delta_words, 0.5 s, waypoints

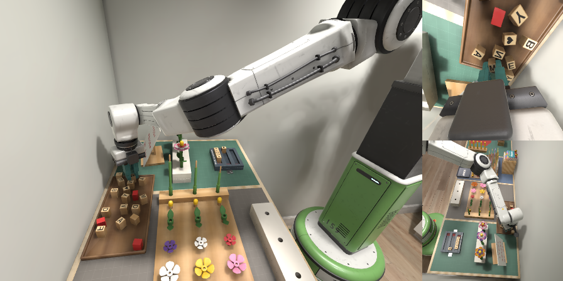R -245 472 540, 0 100 0, -76 0 -65, 15. Base. Camera 508, 4 49 87, 100 -8 0

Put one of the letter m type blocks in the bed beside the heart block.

R right 35 up 144 away 14 cw 1 close 5
